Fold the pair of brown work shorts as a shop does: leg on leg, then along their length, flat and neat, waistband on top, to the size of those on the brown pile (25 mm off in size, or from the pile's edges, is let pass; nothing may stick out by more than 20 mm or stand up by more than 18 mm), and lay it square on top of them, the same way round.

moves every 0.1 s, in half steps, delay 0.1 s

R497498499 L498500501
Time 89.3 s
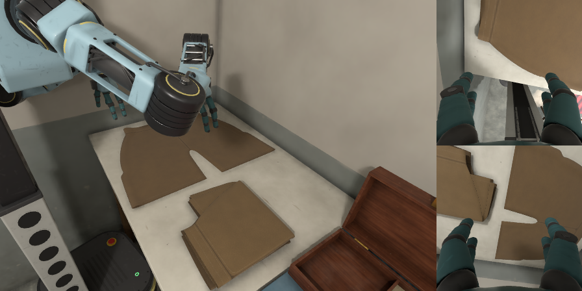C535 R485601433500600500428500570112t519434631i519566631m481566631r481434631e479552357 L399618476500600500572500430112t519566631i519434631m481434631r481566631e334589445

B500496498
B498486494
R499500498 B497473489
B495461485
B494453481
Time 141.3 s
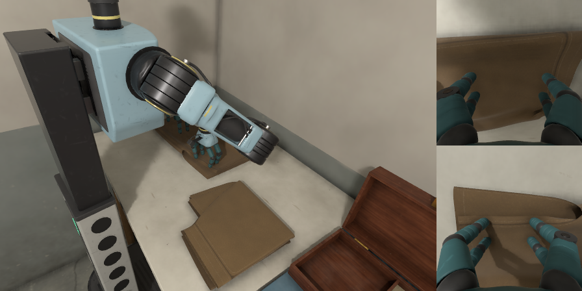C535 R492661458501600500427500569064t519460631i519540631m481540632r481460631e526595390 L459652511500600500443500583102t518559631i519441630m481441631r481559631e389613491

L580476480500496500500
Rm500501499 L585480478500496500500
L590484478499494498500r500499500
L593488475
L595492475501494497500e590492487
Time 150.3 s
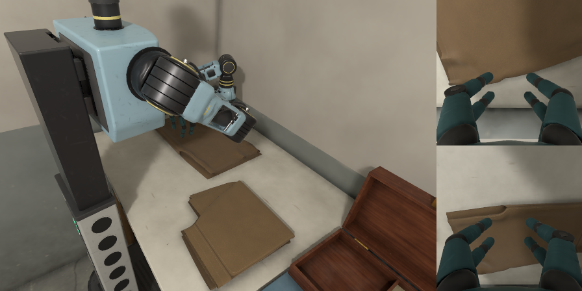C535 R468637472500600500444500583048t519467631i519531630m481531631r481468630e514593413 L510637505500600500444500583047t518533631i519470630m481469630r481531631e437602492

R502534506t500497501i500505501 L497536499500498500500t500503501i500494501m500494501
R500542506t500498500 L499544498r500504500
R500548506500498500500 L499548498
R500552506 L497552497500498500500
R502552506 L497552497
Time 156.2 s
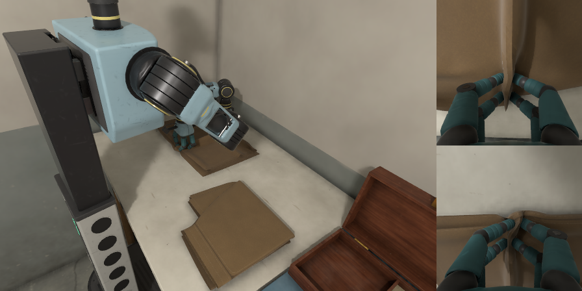C535 R468661475500600500442500582003t518503628i519522630m481511627r481492627e509599411 L510661504501600500442501582005t519509627i519487628m481486631r481506630e434605489

Lm500535479
hold
hold
Li500524487
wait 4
R499500498 L498504501
R499494498 L498498501
R499486498 L498488501
R497478499 L500478500
R497468499 L499468498t500486493r500469479
R497462497 L499462498
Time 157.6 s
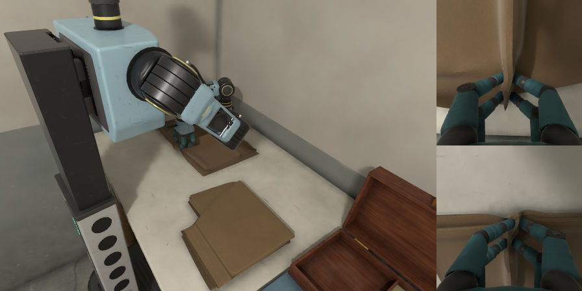C535 R469659475500600500442500582002t518503629i519520629m481510627r481492627e509598411 L510659505500600500442500582005t519508627i519487628m481486631r481506630e434605490

R497458497 L497456499
R499456496e511484509 L499454498
R499454498 L500450500
R499454498 L500450500
R497456499 L500452500e511492501
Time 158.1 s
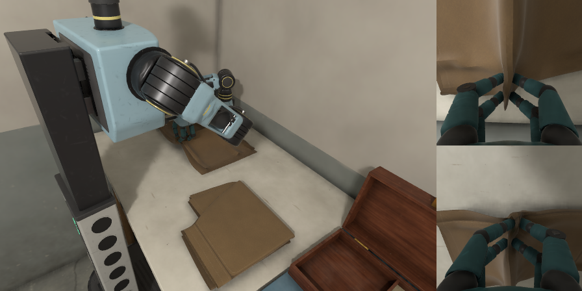C535 R468648475500600500442500582002t518503629i519520629m481510627r481492627e512595413 L510649505500600500442500582005t519508627i519488628m481486631r481506630e435604491

R497458499 L499456498e512492498
R499464498 L499460498
R499468496 L499464498
R499476498 L499472498
R499482498 L499478498
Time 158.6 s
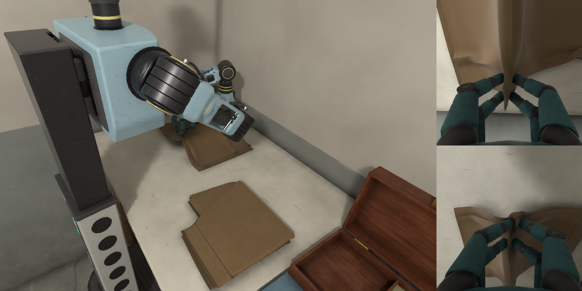C535 R469641475500600500442500582001t518503629i519520629m481510627r481492627e513593414 L510641505500600500442500582005t519508627i519488628m481486631r481506630e436603491

R497490499
hold
hold
hold
R499496496 L500496500
R499488496e502488499 L500486500e503486501
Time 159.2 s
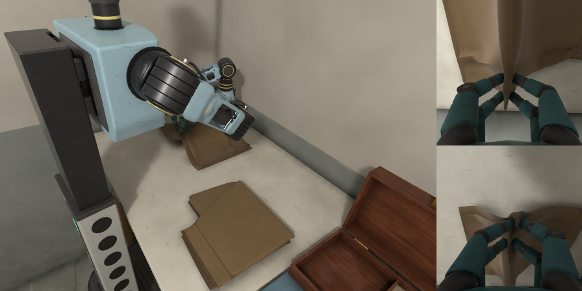C535 R468639475500600500442500582001t518503629i519520629m481510627r481492627e513593414 L510639505500600500442500582005t519508627i519488628m481486631r481506630e436603491

R499474498e502474499 L499474498e503472501
R497460499e500458500 L499458498e503458501
R497448497e500452500 L497448499e504450501
R497436497e501446502 L497436499e505444503
R499440496e501446502 L499438498e504444501
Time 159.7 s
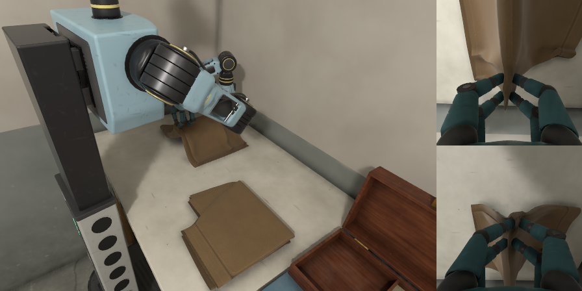C535 R468632475500600500442500582001t518503629i519520629m481510627r481492627e513587414 L509632505500600500442500582005t519508627i519488628m481486631r481506630e436597491

R499442498e501446502 L499440498e505444503
R499450498e500450500 L499448498e504446501
R497450499e500450500 L499448498e503446501
R497450499e500448500 L499448498e504446501
R497448497e500448500 L499446498e504446501
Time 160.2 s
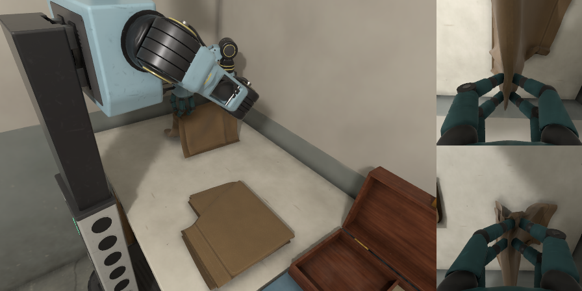C535 R468619475500600500442500582001t518503629i519520629m481510627r481492627e513575414 L510620505500600500442500582005t519508627i519488628m481486631r481506630e437586491

R499446496e502448499 L499446498e504446501
R499448496e500450500 L499448498e503446501
R499448498e500448500 L499448498e503446501
R499448498e500448500 L499448498e503446501
R497446497e500448500 L499446498e504446501
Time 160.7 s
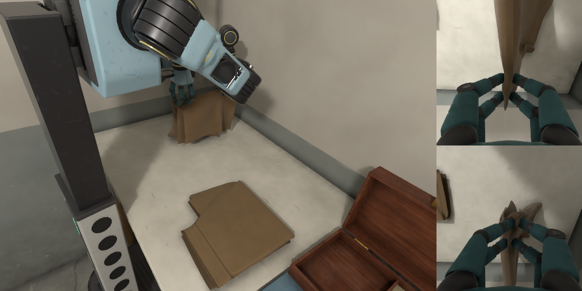C535 R469608475500600500442500582001t518503629i519520629m481510627r481492627e513564414 L510608505500600500442500582005t519508627i519488628m481486631r481506630e437574491

R497448497e500450500 L499446498e504446501
R497452497e500450500 L499450498e502448499
R499460498e499452498 L499458498e502450499
R499472496t501519488e499462498 L499472498e500460500
Le502476499
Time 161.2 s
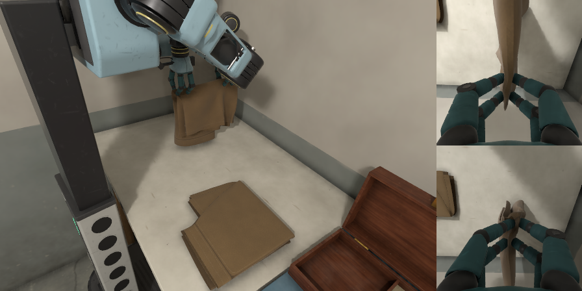C535 R469597475501600500442500582001t518503629i519520629m481510627r481492627e513551414 L510597505500600500442500582005t519508627i519488628m481486631r481506630e436561491

Rm500477488 L497494499
Rr500520489
hold
L499496498
Rm500477487r500520488
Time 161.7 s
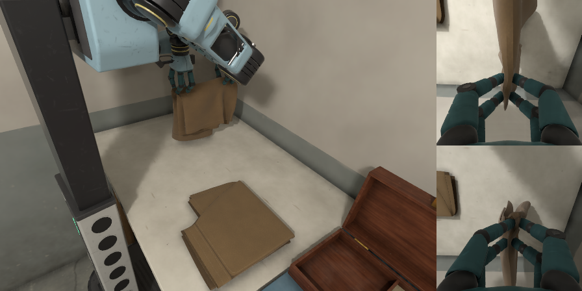C535 R469597475500600500442500582001t518503629i519520630m481510628r481491627e513550414 L510597505500600500442500582005t519508627i519488628m481486631r481506630e436561491

hold
hold
R497492497 L499490498
R497486497 L499484498
R495478497 L499474498
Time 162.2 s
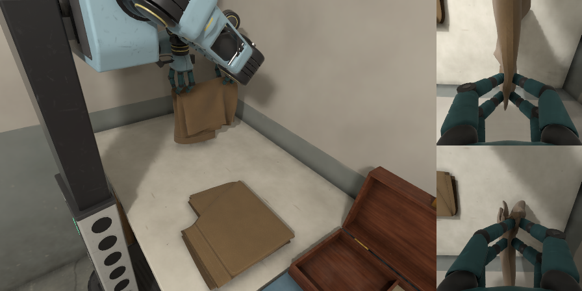C535 R468596475500600500442500582001t518503629i519520630m481510628r481492627e513550414 L510597505500600500442500582005t519508627i519488628m481486631r481506630e436560491

R497470497 L499468496
R497466497 L499462496
R497464497e509480509 L499462498
R497466497e512476511 L501466497501500502500
R497472497e514474510 L501470497
